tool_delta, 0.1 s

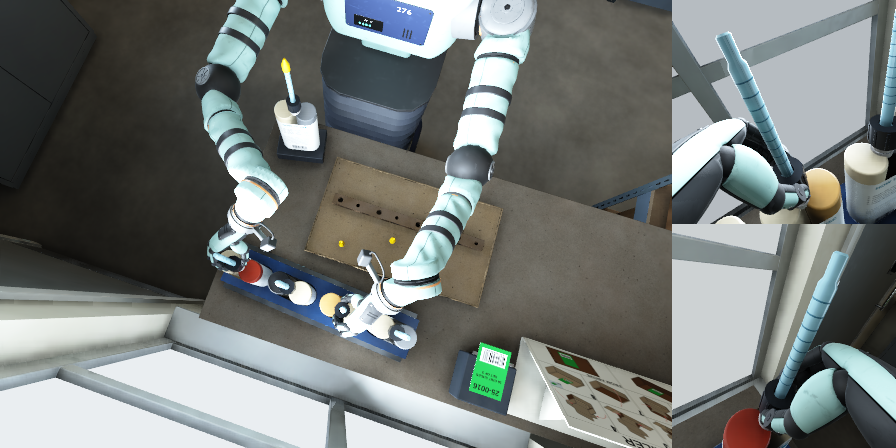R -213 812 89, 8 88 -47, -99 0 -16, 24, tips 12 21 104, 18 57 105, 3 59 105. L 9 810 -4, -42 89 18, 38 0 92, 24, tips 14 -21 105, 17 -56 105, 3 -58 105. Base. Camera 1061, 0 98 21, 100 0 0

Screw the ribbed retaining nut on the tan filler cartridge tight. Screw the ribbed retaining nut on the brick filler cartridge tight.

R500498500489499520486t502516495i499489497m500494498 L499500499490501520485t500482495i500511497m500507498 B500500500
